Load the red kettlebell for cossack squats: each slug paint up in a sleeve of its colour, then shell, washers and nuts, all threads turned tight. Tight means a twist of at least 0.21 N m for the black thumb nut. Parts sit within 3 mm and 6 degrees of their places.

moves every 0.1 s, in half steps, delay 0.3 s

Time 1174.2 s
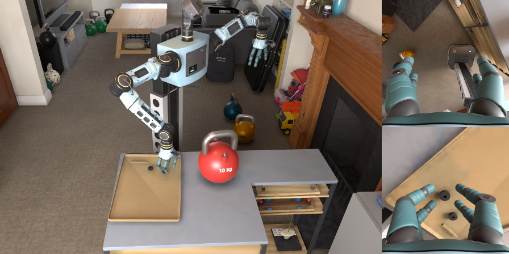C534 R477777566500600500443500418036t519473631i519526631m481526631r481473631e424671589 L605683697500600500440500420112t519566631i519434631m481434631r481566631e593644771

R500528502
R498520502
R498512502
hold
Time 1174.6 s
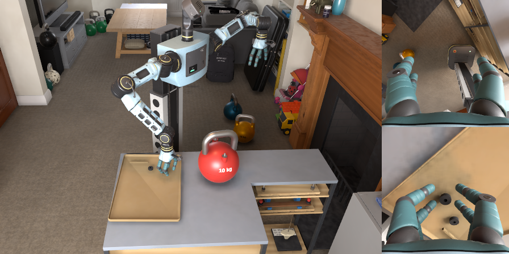C534 R477781566500600500443500418036t519473631i519526631m481526631r481473631e427672587 L605683697500600500440500420112t519566631i519434631m481434631r481566631e593644771

hold
hold
hold
Rm500491500r500509500
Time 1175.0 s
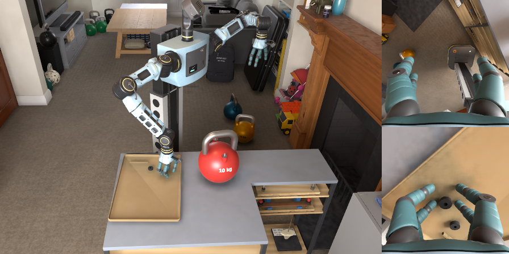C534 R477784566500600500443500418036t519473631i519526631m481526631r481473631e429673586 L605683697500600500440500420112t519566631i519434631m481434631r481566631e593644771

hold
Rr500509500
Rm500496500
Rm500495500r500506500
Rm500492499r500508499
